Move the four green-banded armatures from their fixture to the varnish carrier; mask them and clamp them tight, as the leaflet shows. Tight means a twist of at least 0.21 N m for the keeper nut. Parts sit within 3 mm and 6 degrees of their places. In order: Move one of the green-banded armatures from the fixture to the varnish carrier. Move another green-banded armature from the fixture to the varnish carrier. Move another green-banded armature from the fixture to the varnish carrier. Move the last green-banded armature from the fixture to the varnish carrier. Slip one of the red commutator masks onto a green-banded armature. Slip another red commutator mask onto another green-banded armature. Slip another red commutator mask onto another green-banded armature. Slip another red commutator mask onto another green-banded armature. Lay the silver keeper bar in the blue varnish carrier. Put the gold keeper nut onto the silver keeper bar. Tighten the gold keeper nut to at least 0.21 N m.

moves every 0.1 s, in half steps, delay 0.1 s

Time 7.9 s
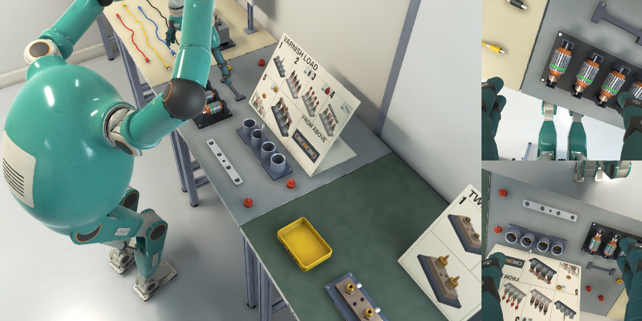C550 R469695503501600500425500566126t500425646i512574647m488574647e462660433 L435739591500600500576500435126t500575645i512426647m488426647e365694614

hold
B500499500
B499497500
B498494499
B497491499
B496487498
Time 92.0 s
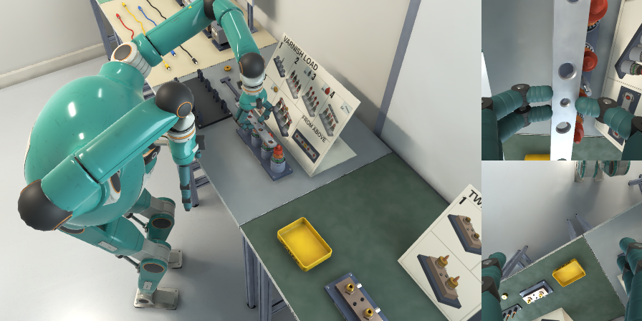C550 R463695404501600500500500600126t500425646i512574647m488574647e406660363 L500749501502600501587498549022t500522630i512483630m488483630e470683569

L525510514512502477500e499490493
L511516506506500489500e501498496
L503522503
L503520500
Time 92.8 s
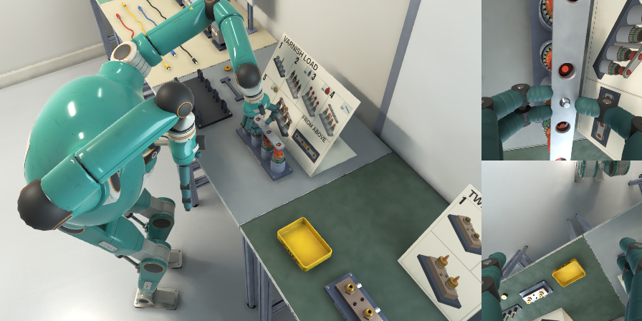C550 R463695404500600500500500600126t500425646i512574647m488574647e406660363 L506757504517598509586480548022t500522629i512483631m488483630e471683567

L499512496
L499504496
hold
hold
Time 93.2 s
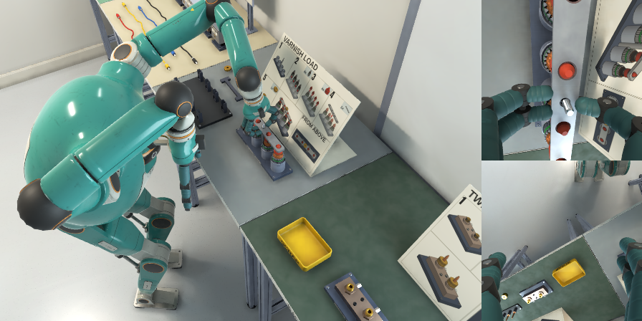C550 R463695405501600500500500600126t500425646i512574647m488574647e405660363 L506759504517598509586480548022t500522629i512483631m488483630e471684567

Lt500491495i500507499m500506500
Lt500500508i500494510m500493511
Lt500522517i500469518m500469518
Lt500546516i500453515m500454515
Lt500545509i500455506m500456506
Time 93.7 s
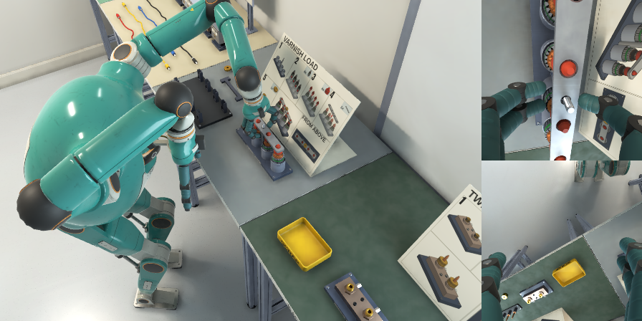C550 R463695404501600500500500600126t500425646i512574647m488574647e405660363 L506758504518598509586480548035t500527637i512475641m488474642e471684567

Lt500529500
Lt500513498
Li500492498m500492498
Lt500503499i500495499
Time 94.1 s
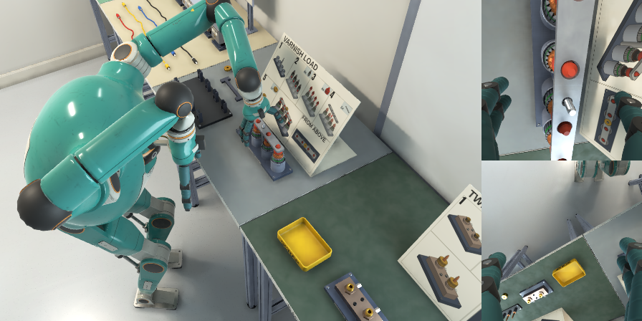C550 R463695404501600500500500600126t500425646i512574647m488574647e405660363 L506759504517598509586481548125t500573646i512431648m488431648e471684567

Lt500503499
L501494501t500499500i500501500m500500499
L500480500t500493502i500506502m500505502
L499464501t500495500i500505500m500505500
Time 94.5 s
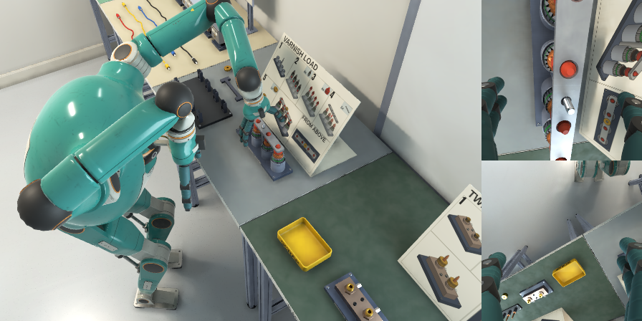C550 R463695404501600500500500600126t500425646i512574647m488574647e405660363 L506758504517598509586481548126t500574646i512428647m488427647e471684567

L496456507t500496500m500505500
L491458520500498500500t500497499i500507499m500508499
L481478544499492501500i500503499m500503499
L471496570497488503500t500492499i500508499m500504499
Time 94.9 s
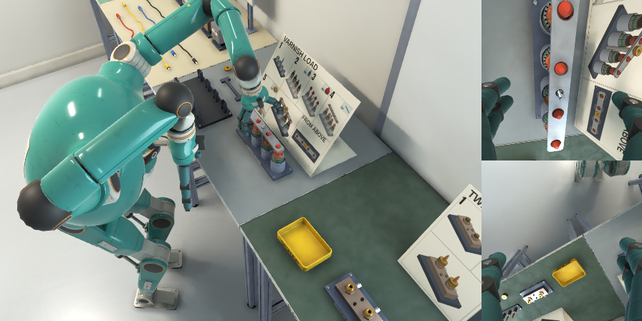C550 R463695404501600500500500600126t500425646i512574647m488574647e405660363 L505750506517598509585480548118t500568646i512433647m488434647e469681569

L460510596496484504500t500492500i500504500m500505500e445506584
L454518610494482506500t500491500i500505500e430510594
L451520613494482506500t500493500i500505500m500506500e419512591
L451520616497480506500t500493500i500510500m500510500
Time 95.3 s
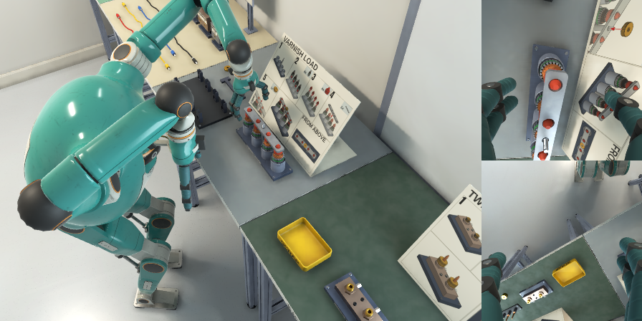C550 R463695404501600500500500600126t500425646i512574647m488574647e406660363 L496752528513599507579485560101t500558646i512441647m488441647e457682587

L454520616497480506500t500494500i500505500m500505500
L457520616496482504500t500494500i500505500m500505500
L459522616494482506500t500494500i500505500m500505500
L462522616496480507500t500494500i500511500m500511500
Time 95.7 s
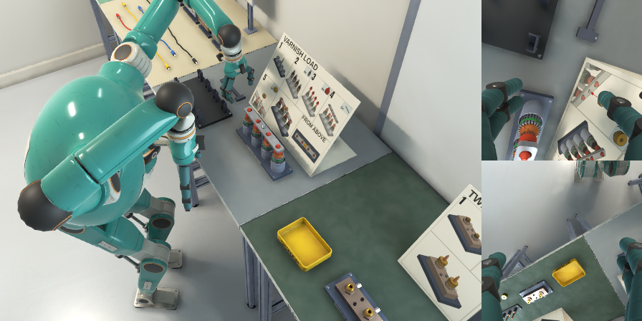C550 R463695404501600500500500600126t500425646i512574647m488574647e406660363 L486756554509599505570490571086t500551646i512448647m488448646e436687606

L465524618497480506500t500494500i500505500m500505500
L469524620497480506500t500493500i500509500m500509500
L472526623496480504500t500494500i500505500m500505500
L475526623496482504500t500494500i500510500m500510500
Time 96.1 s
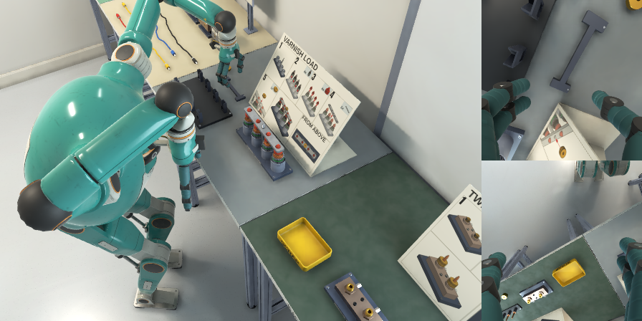C550 R463695404501600500500500600126t500425646i512574647m488574647e406660363 L478762580504600502558496581069t500543646i512457647m488457646e414693614

L478526620496482504500i500505500m500505500e446514505
L479526616497482506500t500491500i500509500m500509500e462514504
L482526607499482504500t500495500i500505500m500505500
L485522590497484503500t500495500i500505500m500505500
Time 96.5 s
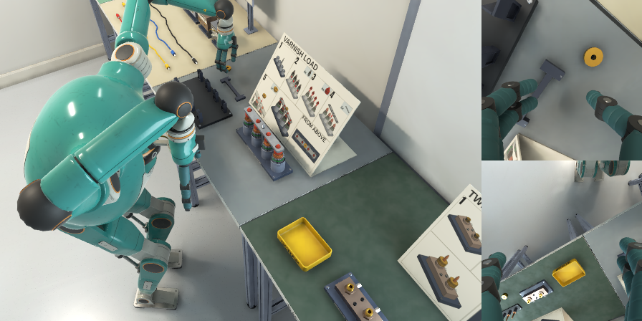C550 R463695404501600500500500600126t500425646i512574647m488574647e405660363 L473768606500600499547501588053t500536646i512466647m488466647e401696616

L490514566499490501500t500495500i500505500m500505500
L494508540500494503500t500496499i500503500m500503500
L497504517t500498500i500501500m500501500
Lt500495499i500503499m500503499
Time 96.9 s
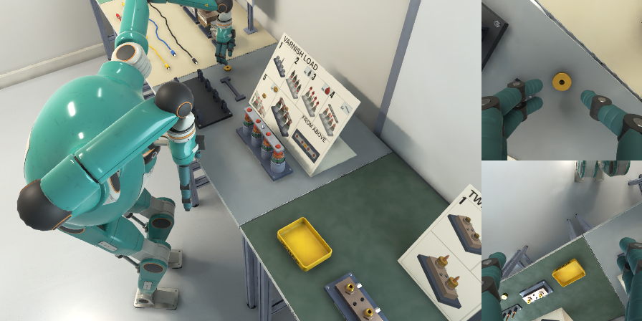C550 R463695404501600500500500600126t500425646i512574647m488574647e405660363 L471771619498600497540503591043t500530645i512470647m488470647e399696616

L500500500501500499500t500499500i500501500m500501500
Lt500496499i500504499m500504499
Lt500501500i500500501m500500501
L501502499
L501514499
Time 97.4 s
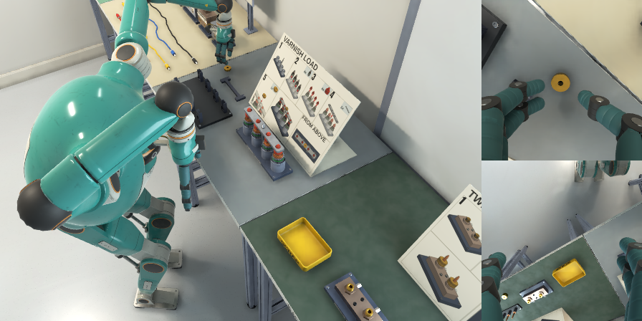C550 R463695404501600500500500600126t500425646i512574647m488574647e405660363 L471771619499600498540503591038t500527645i512473646m488473646e399696616

L501530499t500499500i500501499m500501499
L503544500t500495499i500504499m500504499
L503546500t500500501i500501500m500501500
L500536500t500496499i500504499m500504499
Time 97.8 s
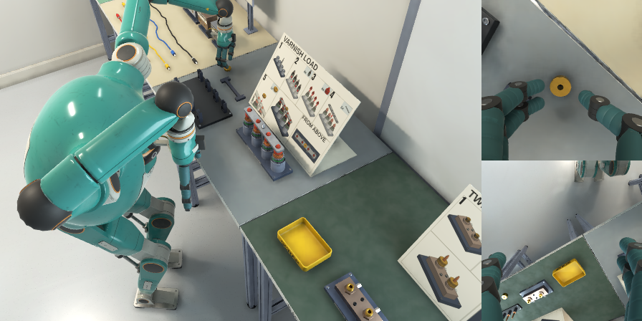C550 R463695404501600500500500600126t500425646i512574647m488574647e405660363 L472777619499600498540502591037t500527645i512473646m488473646e401695616

L500524500t500497500i500504500m500504500
L500512500t500493500i500507500m500507500
L500506500t500496500i500503500m500503500
Lt500498501i500503501m500503501
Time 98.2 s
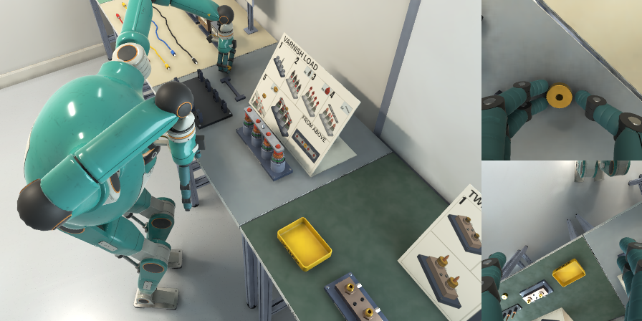C550 R463695404501600500500500600126t500425646i512574647m488574647e405660363 L472782619499600498540502591029t500523645i512478646m488477646e404695616

Lt500501500i500499500m500504500
hold
Lt500497499i500503499m500502499
Lt500490497i500508498m500505498
